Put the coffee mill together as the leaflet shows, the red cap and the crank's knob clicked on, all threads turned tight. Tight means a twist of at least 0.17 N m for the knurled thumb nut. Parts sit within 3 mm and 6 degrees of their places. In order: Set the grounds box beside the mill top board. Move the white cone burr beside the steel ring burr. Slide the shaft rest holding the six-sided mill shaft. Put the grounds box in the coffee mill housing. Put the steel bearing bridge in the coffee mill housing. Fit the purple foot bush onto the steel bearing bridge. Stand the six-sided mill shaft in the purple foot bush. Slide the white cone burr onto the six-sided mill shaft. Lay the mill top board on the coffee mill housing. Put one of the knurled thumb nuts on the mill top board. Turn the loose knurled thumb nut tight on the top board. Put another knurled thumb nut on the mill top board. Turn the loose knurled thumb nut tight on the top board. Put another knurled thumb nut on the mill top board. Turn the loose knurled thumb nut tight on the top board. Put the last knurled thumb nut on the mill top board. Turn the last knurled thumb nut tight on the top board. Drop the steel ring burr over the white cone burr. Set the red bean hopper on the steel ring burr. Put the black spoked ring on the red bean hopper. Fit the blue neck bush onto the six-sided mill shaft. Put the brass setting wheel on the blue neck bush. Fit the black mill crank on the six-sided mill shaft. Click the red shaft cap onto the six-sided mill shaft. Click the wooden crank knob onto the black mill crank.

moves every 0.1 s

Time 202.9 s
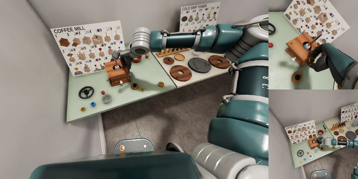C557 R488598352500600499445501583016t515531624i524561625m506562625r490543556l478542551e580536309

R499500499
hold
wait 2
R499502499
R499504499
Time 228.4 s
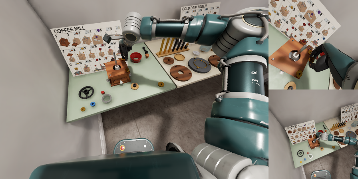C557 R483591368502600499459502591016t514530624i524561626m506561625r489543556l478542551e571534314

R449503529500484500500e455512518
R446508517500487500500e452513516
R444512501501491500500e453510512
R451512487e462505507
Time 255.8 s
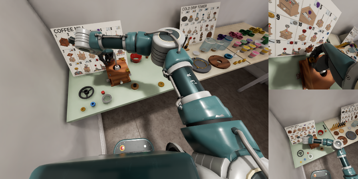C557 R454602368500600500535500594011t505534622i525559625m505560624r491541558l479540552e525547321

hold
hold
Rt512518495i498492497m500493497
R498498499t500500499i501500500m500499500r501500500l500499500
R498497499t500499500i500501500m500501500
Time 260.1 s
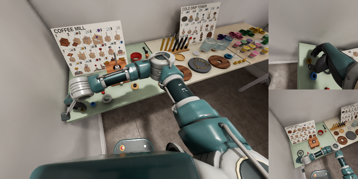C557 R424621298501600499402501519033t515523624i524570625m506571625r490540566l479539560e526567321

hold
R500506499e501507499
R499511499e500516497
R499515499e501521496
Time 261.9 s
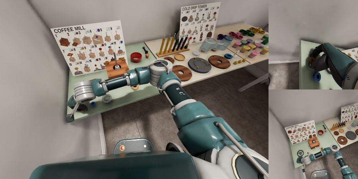C557 R424627298501600499402501519019t515529625i524563626m506563625r490540566l479539560e526575319

Rt501508498i499497499m500498499r500500499l500500499
Rt501515496i499495498m500495498r500500497l500500497
Rt502519494i499492497m500493496l501500497
Rt502517495r500500497
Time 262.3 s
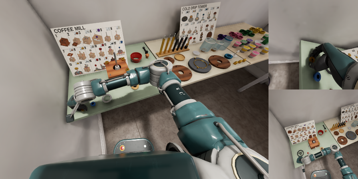C557 R424627298501600499402501519017t515531624i524563625m506563625r490540564l478539558e526575319

Rt502517495i498490497m499492497r500500497l501501498
Rl501500498
Rr500500497l500500498
Rr500500497l500500498
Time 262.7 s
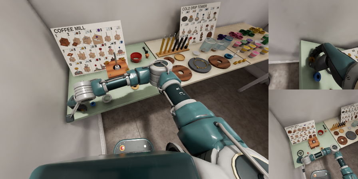C557 R424627298501600499402501519016t515531624i524563625m506562625r490540561l479539555e526575319

hold
R501493500500502500500r500501498l500501498
R504480502500505500500
R510466508500510500500
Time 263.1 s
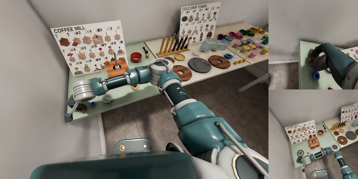C557 R425624299501600499403501522016t515531624i524563625m506562625r490541558l479540552e527574320

R518459517500516500500t501517495r499501499l500501499
R525458526500522500500
R529461532500526500500e522476505
R532465535500528499500r500501499l500501499e522476504
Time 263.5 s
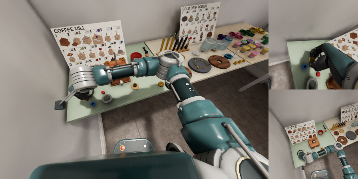C557 R434608308500600499413501549016t515531624i524563625m506562625r490541557l478541552e534565322

R533470538500529499500e523478503
R534475539500529499500
R535479541500529499500
R535484542501528499500
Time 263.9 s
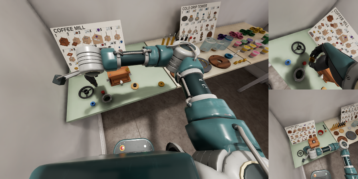C557 R448596324500600498440501580016t515531624i524563625m506562625r490542556l478542551e544557323

R536491544501525500500
R532498539500520500500
R525506530500513499500t500516494r500501499
R515508518500507499500
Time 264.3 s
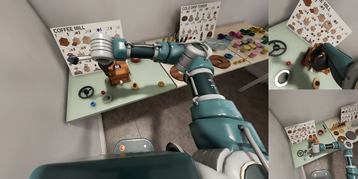C557 R461595340500600498466501594016t515531624i524563625m506562625r490542556l478542551e552557322

R506508508
hold
R499502499
hold
hold
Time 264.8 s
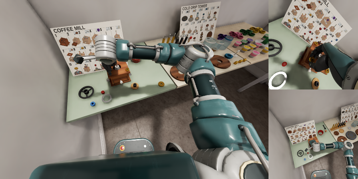C557 R463597343500600499468501595016t514531624i523562625m506562625r490543556l478542551e554558321

hold
R499500499
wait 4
R498500498
hold
hold
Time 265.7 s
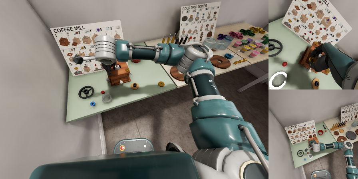C557 R463597343500600499468501595016t514531624i523562625m506562625r490543556l478542551e553558321

R499499499
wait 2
R499501499
R498503499
R498504499
R499504499
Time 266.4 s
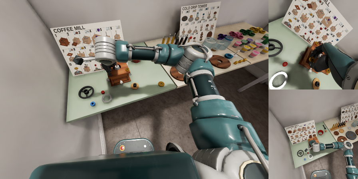C557 R462598343500600498468502595016t514531624i523562625m506562625r490543556l478542551e553559321

R499503499
R499503499
hold
hold
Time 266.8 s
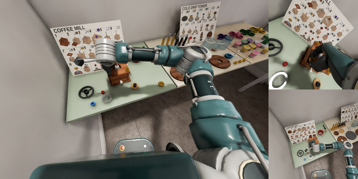C557 R462600343500600498468501595016t514531624i523562625m505563625r490543556l478542551e553560321

hold
R499501499
R499502499500503500500e498499500
R499502500500522500500e482497503
R499500500500539500500t502516495m501492496
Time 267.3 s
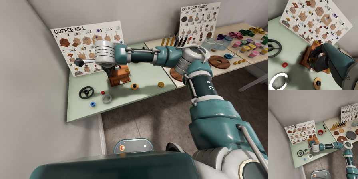C557 R462601343500600498479501598016t514531624i524562625m505562625r490543556l478542551e550560322

R499500499501532499500
R499500499501514499500
hold
Rt504517496
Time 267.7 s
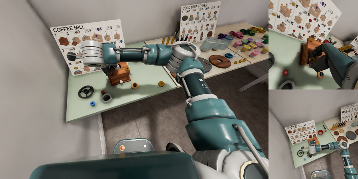C557 R462599343500600500507500600016t513531624i524561625m507563625r490543556l478542551e543558323

Rt503513497i499494498m499494498
Rt501504499i500498499m500498499
Rt500500499i500501500m500501500
Rt500499500i500501500m501501500
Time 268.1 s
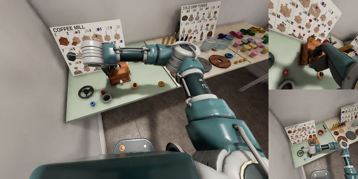C557 R462599343500600500507500600017t513530624i524562625m506563625r490543556l478542551e543558323

Rt500498500i499502500m500502500
Rt500498500i500502500m500502500
Rt500496500i500504500m500504500
Rt500497500i500503500
Rt501498500i500503500m500502500r500499502l500499501
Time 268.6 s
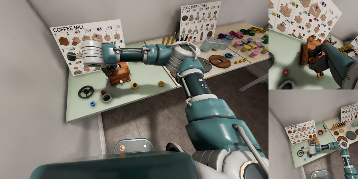C557 R462599343500600500507500600027t513525624i524567625m507568625r490543556l478542551e543558323

Ri500502500r500498506l501498505
Rt502500500r500499504l500498504
Rr500499507l501498506
R500500499500499500500
